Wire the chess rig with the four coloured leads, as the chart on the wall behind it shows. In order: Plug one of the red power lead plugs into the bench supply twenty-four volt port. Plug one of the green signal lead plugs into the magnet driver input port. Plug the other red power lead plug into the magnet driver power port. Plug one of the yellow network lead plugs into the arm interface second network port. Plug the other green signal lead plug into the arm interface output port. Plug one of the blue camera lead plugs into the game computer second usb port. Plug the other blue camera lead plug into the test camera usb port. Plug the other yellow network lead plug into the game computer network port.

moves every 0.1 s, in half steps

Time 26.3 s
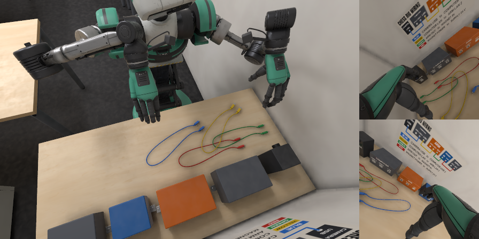C563 R486619323500600500530500405096t515488623i521606624m504606625r487607622l472604602e398600347 L581615339500600501470500595096t515512623i521394624m504394625r487393622l472396602e602632407

hold
L488494492498504500500e500490498
L468488475496510500500e500476494
L443480457494518500500e496462484
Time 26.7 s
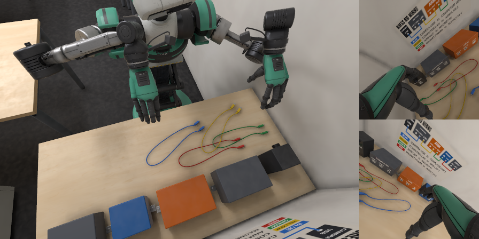C563 R486620323499600500530500405096t515488623i521606624m504606625r487607622l472604602e398600347 L577614336500600499474501597096t515512623i521394624m504394625r487393622l472396602e602630407

L421476443490526502500e490452476
L409468434488530502500e483450466
L407462434488532502500e471458454
L409454438490534502500
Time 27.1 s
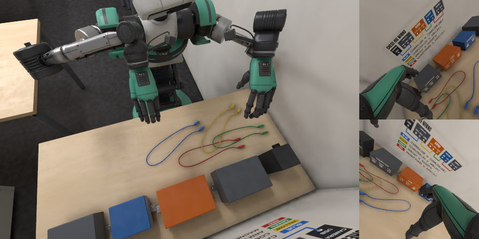C563 R486620322499600500530500405096t515488623i521606624m504606625r487607622l472604602e398600347 L560607323499600493495507600096t515512623i521394624m504394625r487393622l472396602e599620399

L409446442494536502500
L411436451496538502500
L413428459496540500500
L417422465498542500500
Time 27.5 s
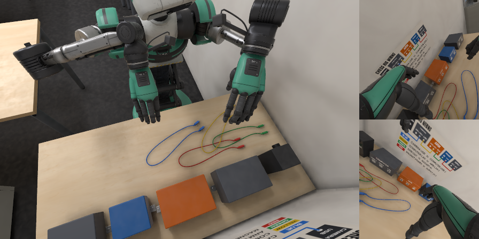C563 R486620322499600500530500405096t515488623i521606624m504606625r487607622l472604602e398600347 L542594313496600491521509597096t515512623i521394624m504394625r487393622l472396602e586612386

R500498502 L417420467500542498500
L421422469500540498500
L424426473500538498500e420420481
L436436477500532500500e426420495
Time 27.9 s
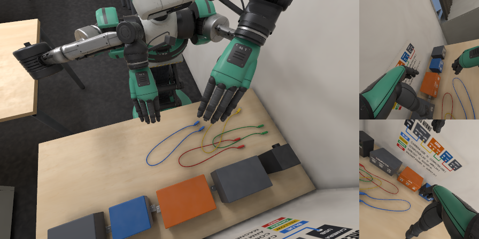C563 R486620322499600500530501405096t515488623i521606624m504606625r487607622l472604602e398600347 L528581307495600494545507589096t515512623i521394624m504394625r487393622l472396602e569597379

L450446481498526500500
L470470487498516500500
hold
L500496498
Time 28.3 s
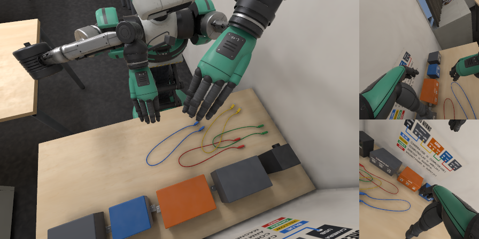C563 R486620322500600500530500405096t515488623i521606624m504606625r487607622l472604602e398600347 L521573304495600494556508582096t515512623i521394624m504394625r487393622l472396602e559587379

hold
L500498502500500500500
hold
hold
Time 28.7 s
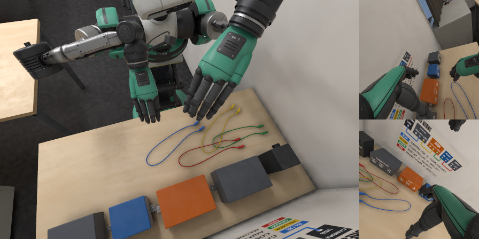C563 R486620323500600500530500405096t515488623i521606624m504606625r487607622l472604602e398600347 L521573304495600494556508582096t515512623i521394624m504394625r487393622l472396602e559587379

B500500501
B499500508
B498500521
B497499537
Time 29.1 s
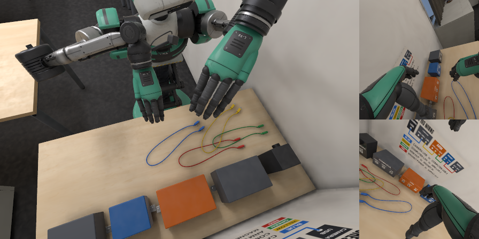C563 R489620323500600500533500405096t515488623i521606624m504606625r487607622l472604602e400600345 L524573306495600494554508584096t515512623i521394624m504394625r487393622l472396602e560587382

B496499550
B494499562
B493499570
B493498577
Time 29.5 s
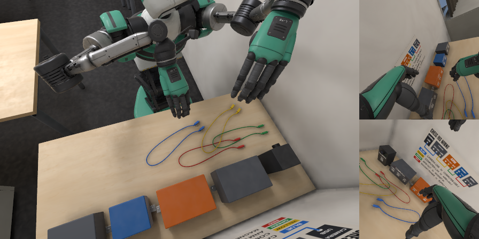C563 R511620329499600500550501413096t515488623i521606624m504606625r487607622l472604602e417600336 L549573319496600493537508592096t515512623i521394624m504394625r487393622l472396602e569587398

B493498580
B493498579
B493498575
B494499569
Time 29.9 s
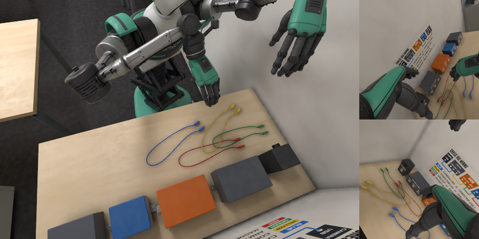C563 R534620342499600500567501426096t515488623i521606624m504606625r487607622l472604602e441600327 L573573340497600492517508598096t515512623i521394624m504394625r487393622l472396602e575587421

B494499560
B496499547
B497499534
B499500518
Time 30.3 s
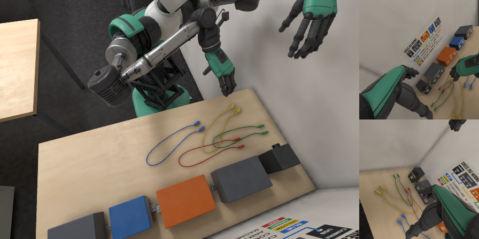C563 R545619351499600500576500435096t515488623i521606624m504606625r487607622l472604602e457600325 L584573354498600492504508600096t515512623i521394624m504394625r487393622l472396602e577587436

hold
hold
hold
hold
hold
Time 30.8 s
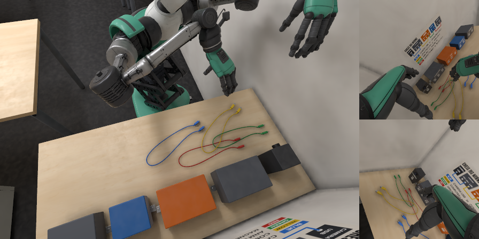C563 R546619351499600500576500435096t515488623i521606624m504606625r487607622l472604602e458600325 L585573354498600492504508600096t515512623i521394624m504394625r487393622l472396602e577587437

hold
Ri499500500m500491500r500498500
Ri497500500m500470494r500475500l501490505
Ri495500500m501447474r501445484l504460505
Ri495500500m502448453r502440459l507437484
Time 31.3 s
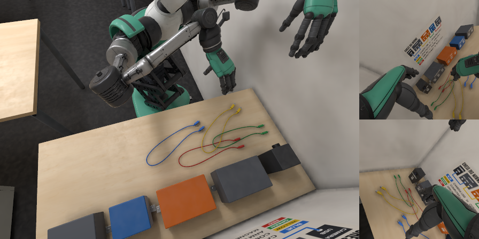C563 R546620351499600500576500435088t515488623i518605624m504575619r488580621l473592608e458600325 L585573354498600492504508600096t515512623i521394624m504394625r487393622l472396602e577587437

Rm502468456r502460446l506447458
Rr501486460l503474456
Rr501498482l501496471
hold
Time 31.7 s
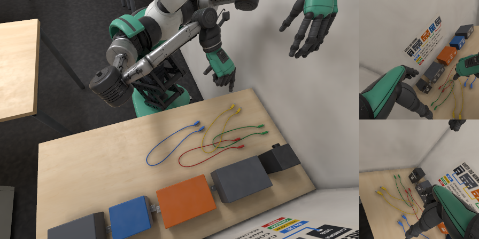C563 R546620351499600500576500435072t515488623i515605624m506544575r490540568l479539564e458600325 L585573354498600492504508600096t515512623i521394624m504394625r487393622l472396602e577587437

Rr501500498
Rr500500499l500500498
hold
R500500500t500502501i500494502
R510514488502504498500t500507502i500487502
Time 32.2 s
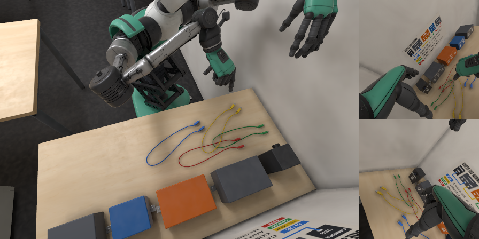C563 R546620351500600500576500435070t515488623i515603625m506543575r490540566l478539560e458600325 L585573354498600492504508600096t515512623i521394624m504394625r487393622l472396602e577587437

R524534472504510494500t500512501i500484498
R541558453508516490500t500513501i500488496
R553576441510518488500t500510500i500491490
R559588433510520486500i500490484
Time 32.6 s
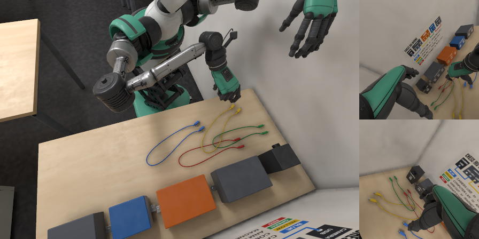C563 R553630343505600505570500428048t515503626i515586621m506543575r490540566l478539560e459606323 L585573354498600492504508600096t515512623i521394624m504394625r487393622l472396602e577587437

R559592433508522486500t500501498i501489487
R557594435508522484500t500505493i501490492
R557594437508522484500t501510486i502490498
R555596437506522484500t501511483i501495499
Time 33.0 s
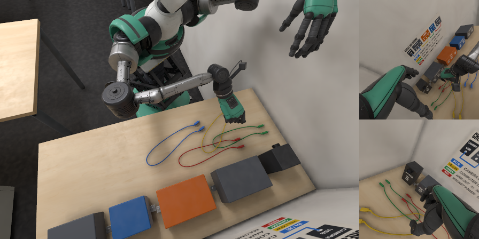C563 R567651328517598510557499418031t516511616i517571608m506543575r490540566l478539560e461615322 L585573354499600492504508600096t515512623i521394624m504394625r487393622l472396602e577587437

R555598439506522484500t501510487i501495500
R553600441506520484500t500509494i500496500e526538502
R553600441504520484500t501510498
R549594445502518486500t500506500i500499500
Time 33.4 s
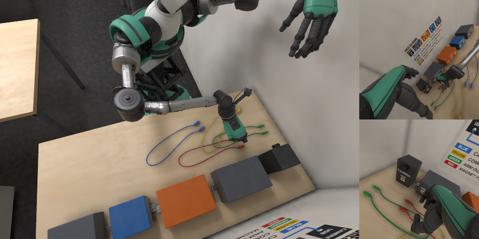C563 R578671316528595511545498411017t517523607i517567608m506543575r490540566l478539560e467623323 L585573354498600492504508600096t515512623i521394624m504394625r487393622l472396602e577587437

R545590451502518486500t500506498i501492497m500500498r500500498l501501498
R539576459502516488500t500498500i500499500m500500499r500501500l501500500
R531560467502512490500t501502500r500500501
R518536480502506492500t501501500i500501501m500500501r500500501l500500501
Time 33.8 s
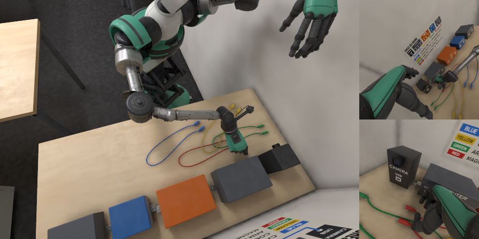C563 R585685308535593511536497407014t517525607i518565607m506543573r490540566l479539560e474630325 L585573354498600492504508600096t515512623i521394624m504394625r487393622l472396602e577587437

R506514492500504496500t501509497i502492497m500500499r500500499l500501498
R502500500t500502500i500501500m500500501r499500500l500501500
Rr500500501
Rr500500501l500499501
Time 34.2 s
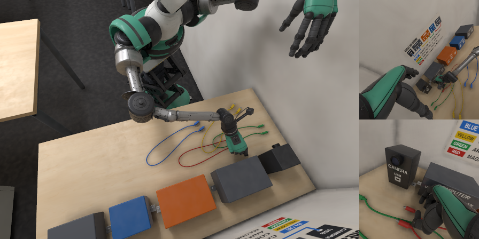C563 R586686308536593510535497406010t517529606i518564607m506543574r490540566l479540559e475632325 L585573354498600492504508600096t515512623i521394624m504394625r487393622l472396602e577587437

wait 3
R500498502
hold
hold
R500498500
hold
R502500500
R510504500500498500500
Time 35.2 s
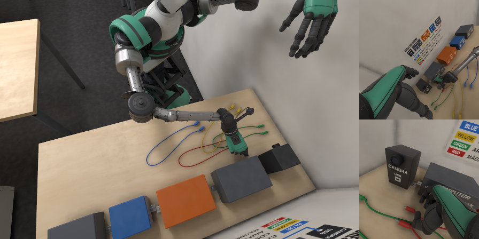C563 R586686308536593510535497406012t517528606i518566607m506543575r490540566l479539560e475632325 L585573354498600492504508600096t515512623i521394624m504394625r487393622l472396602e577587437

R516512500
R522522498
R520526500500498498500
R512524500
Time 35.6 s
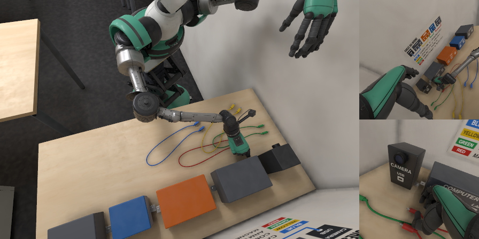C563 R590690308536593511536497407012t517528606i518566607m506543575r490540566l479539560e479633327 L585573354498600492504508600096t515512623i521394624m504394625r487393622l472396602e577587437

R504518502
R500508500
hold
hold
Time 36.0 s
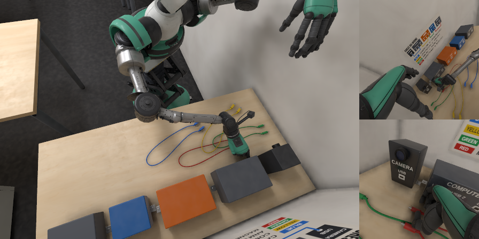C563 R591692308537592511537496407012t517528606i518566607m506543575r490540566l479539560e479635327 L585573354498600492504508600096t515512623i521394624m504394625r487393622l472396602e577587437

hold
R500500502
R500504502
R500506502
R500506496
R500508496
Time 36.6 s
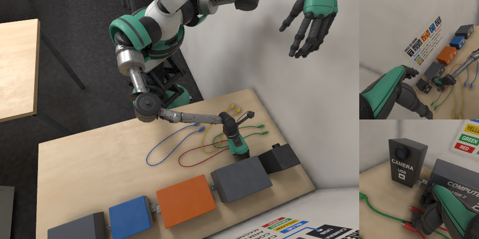C563 R591693307537592511536496407012t518528606i518566607m506543575r490540566l479539560e479635327 L585573354498600492504508600096t515512623i521394624m504394625r487393622l472396602e577587437

R500510500
R500500500
R500498504
hold
